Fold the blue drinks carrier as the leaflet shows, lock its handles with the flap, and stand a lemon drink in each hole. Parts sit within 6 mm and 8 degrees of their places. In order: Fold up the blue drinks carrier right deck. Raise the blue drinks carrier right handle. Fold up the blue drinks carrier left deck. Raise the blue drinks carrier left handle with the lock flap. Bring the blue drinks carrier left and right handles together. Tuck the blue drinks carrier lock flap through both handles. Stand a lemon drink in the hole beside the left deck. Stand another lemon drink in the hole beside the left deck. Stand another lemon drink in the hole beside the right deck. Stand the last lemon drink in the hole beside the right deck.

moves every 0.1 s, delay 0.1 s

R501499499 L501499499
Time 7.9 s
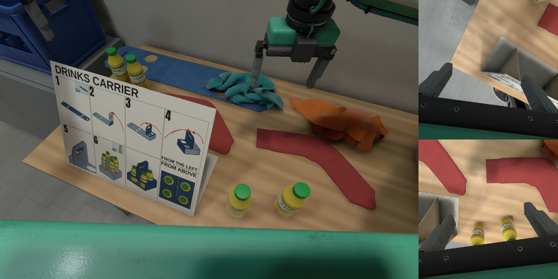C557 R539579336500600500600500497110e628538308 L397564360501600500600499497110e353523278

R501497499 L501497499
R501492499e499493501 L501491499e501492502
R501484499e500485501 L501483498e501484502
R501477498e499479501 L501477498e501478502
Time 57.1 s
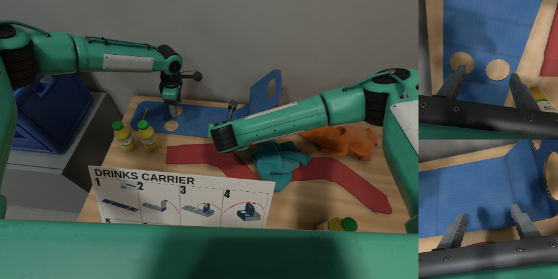C557 R514659366506573568600501490071e595578325 L469652387500600500490500401070e405557331

hold
hold
hold
R490509505500501500500 L492518505500501500500
R482519509500502500500 L484536510500502500500
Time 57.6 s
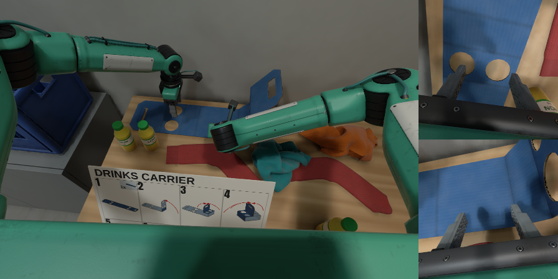C557 R514659367506573568600501490071e595578325 L468652387500600500490500401070e405557331

R483523508 L484540509
R490520505 L490531506e507521500
R497518500 L496524502e509516501
R500515498 L500519499
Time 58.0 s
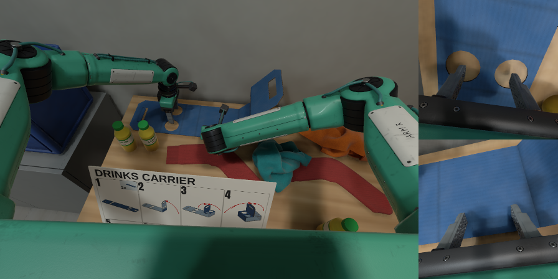C557 R509668369508573568599500488071e588584326 L464667391500600500488500401070e407567331

R501508499 L501511499
R501507499 L500504500
hold
hold
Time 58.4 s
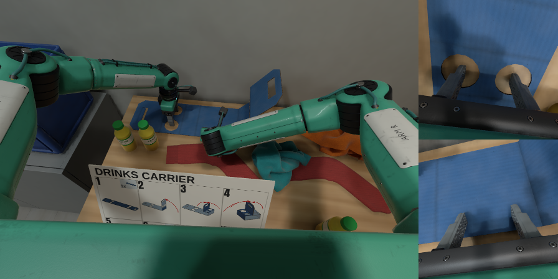C557 R508670371508572569599501488070e586586327 L463671392500600500488500401070e409570332

L500502500500500500460
R501506499 L500501500500500500460
L500501499500500500460
R501505499 L500501499500500501460
R501505499499500500500 L500501498500500501490
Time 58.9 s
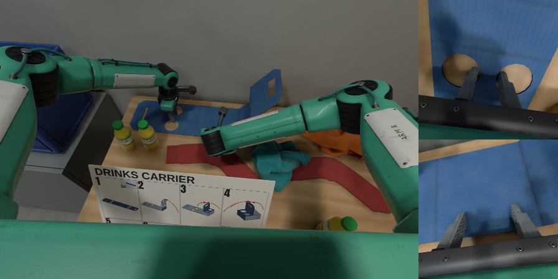C557 R508670370508572569599501488070e586586326 L463671392500600500488500401030e408570332

L500501498500500500490
L500501498500500500490
hold
hold
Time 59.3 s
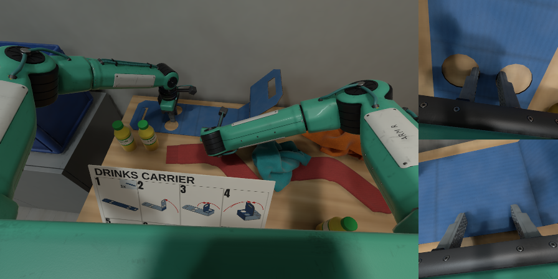C557 R508670370507572569599501488070e586586326 L463671392500600500488500401029e408570332

hold
L501491499501501505500
L502482499501501511500
L506473498502500516500
L510469498502500518500e534474510
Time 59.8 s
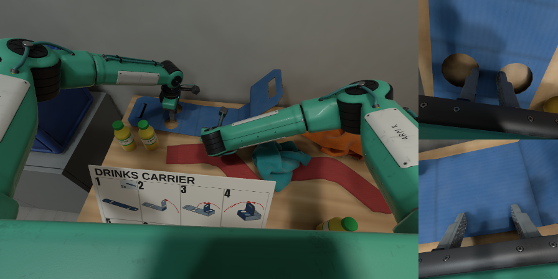C557 R508670370508572569599501488070e586585326 L463668392492600501488500401029e411567333

L515467497502500520500e541475509
L520467497502500520500e542488507
L524470497502500520500e542499504
L526473497502500519500
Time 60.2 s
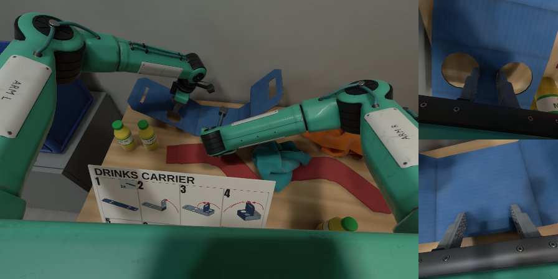C557 R508670370508572569599501488070e586586326 L468655391459591505488500401028e426558336

L528477496503501519500
L529481496503501518500
L521487497501500511500
hold
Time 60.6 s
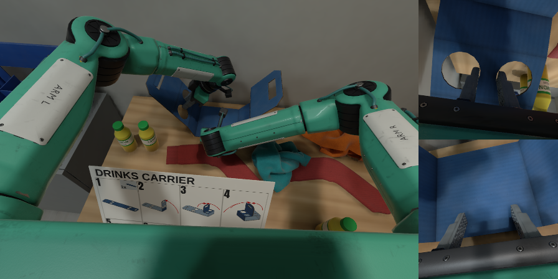C557 R508671370508572569599501488070e585586326 L478648390435576508488500401028e447560337

L500496499500500500490
L499497499501500500490
L499497500501500500490
L500497500
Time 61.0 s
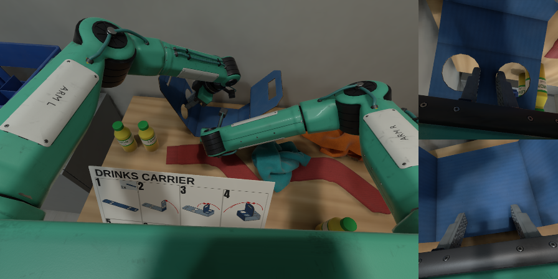C557 R508671370508572569599501488070e586586326 L479648389435576508488500401026e450560336

hold
L500497500500500501500
hold
hold
L499498499500500500540
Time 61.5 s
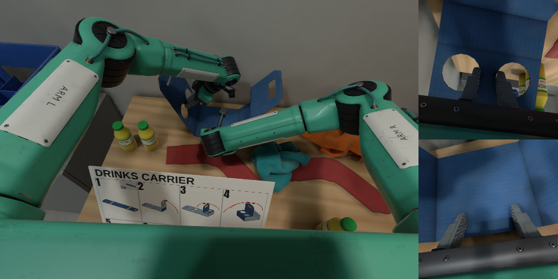C557 R508671370508572569599501488070e585586326 L479647389435576508488500401025e450560336

L499498499500500500540
L500499499500500501530
hold
L500500499500500500500
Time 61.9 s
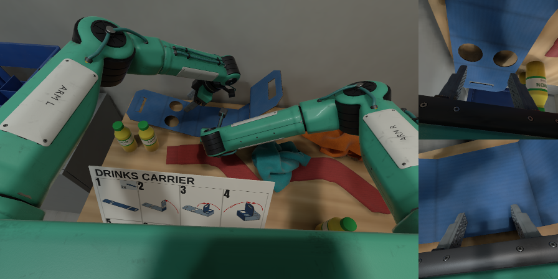C557 R508671370508572569599501488070e585586326 L479647390435576508488500401067e450560337

hold
L499498499500499499500
L498488499500494496500
L493478499501487492500
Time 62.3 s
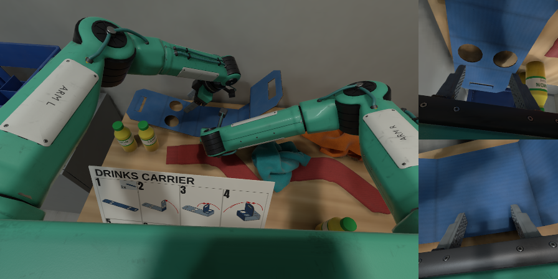C557 R508671370508572569599501488070e585586326 L479647389435576508488500401070e450560337

Re500502500 L481476500501478486500e466485502
L468480501501472482500e450487500
L461481503501469480500e441491497
L461482503501468479500e439493493
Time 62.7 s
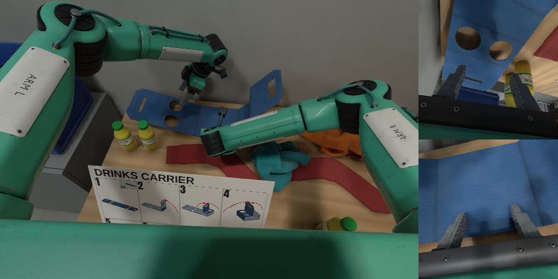C557 R508670370508572569599501488070e585586326 L472638390450586493517501401070e435553337

L463482504501468480500
L463482504501468480500
L462488504501469480500
L460494504502469480500
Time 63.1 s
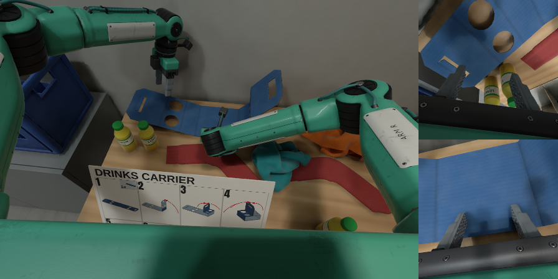C557 R508670370508572569599501488070e586586326 L457630392485596479558491419070e409551333

L458503503502469480500e445515475
L456510502501469480500e448518471
L454517502501469479500e452523470
L455523503501469480500e457526467
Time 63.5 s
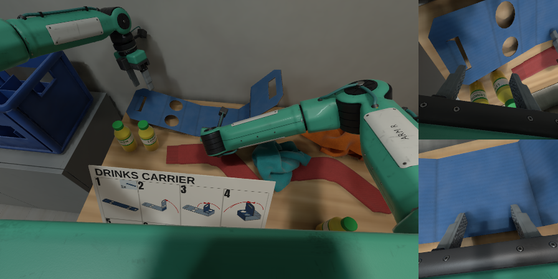C557 R508670370508572569599501488070e586585326 L439630393522596483583472452070e385556322

L463533503501472482500e469530473
L477541502501477485500e482532481
L498544502501486491500
L517538501
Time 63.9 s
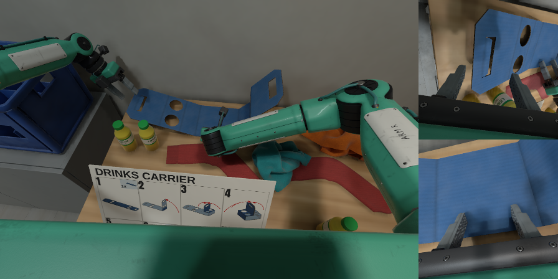C557 R509670371508572569599501488070e586585326 L423644395551586499585449486070e371567310

L529520499
L531499498
L530475497e504486506
L529458496e500477504
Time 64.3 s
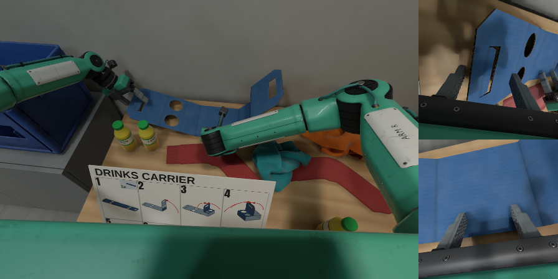C557 R508670370508572569599501488070e586585326 L432653395553585502584447490070e374573312

L530450496e501474505
L531451496500500500500
L533451496
L532455495
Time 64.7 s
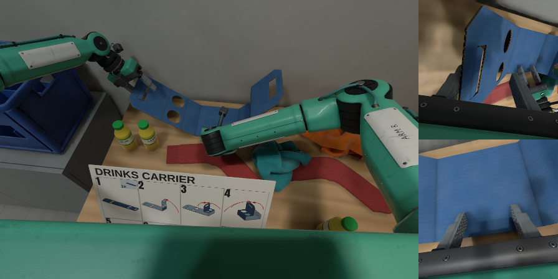C557 R509670371508572569599501488070e586585326 L442637394553585502584447490070e373562313

L521472497
L509490499
hold
hold
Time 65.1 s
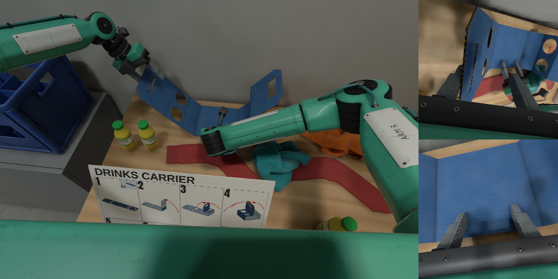C557 R508670371508572569599501488070e586585326 L453622393553585502584447490070e374557314

L500499499
hold
L501499499500500500460
L501499499500500500460
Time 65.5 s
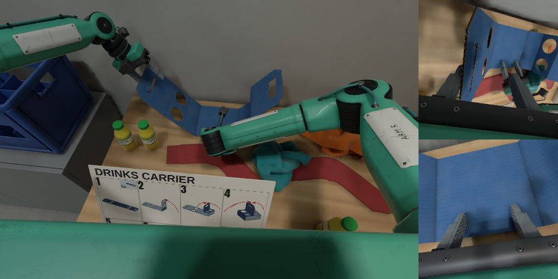C557 R508670370508572569599501488070e586585326 L453622393553585502584447490070e375557314

L501499499500500500460
L501500500500500500462
L501500500
hold
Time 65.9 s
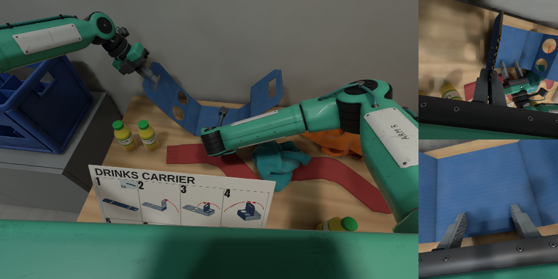C557 R508670370508572569599501488070e586585326 L453622393554584502584447490003e375557314

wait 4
L501500500
hold
hold
Re499503499 L514495499501500510500e515482512
L526491497502500520500
L535489496503500525500
